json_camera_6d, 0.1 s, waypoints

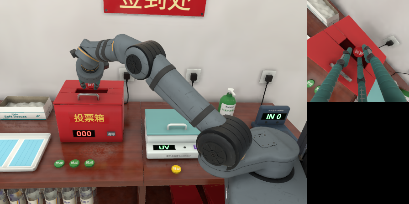R -277 -79 1055, -24 27 93, 3 -96 29, 41. Camera 736, 5 -86 -51
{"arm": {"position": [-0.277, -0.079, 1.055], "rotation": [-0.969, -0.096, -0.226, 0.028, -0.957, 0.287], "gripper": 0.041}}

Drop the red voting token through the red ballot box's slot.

{"arm": {"position": [-0.277, -0.075, 1.058], "rotation": [-0.970, -0.096, -0.222, 0.027, -0.955, 0.297], "gripper": 0.030}}
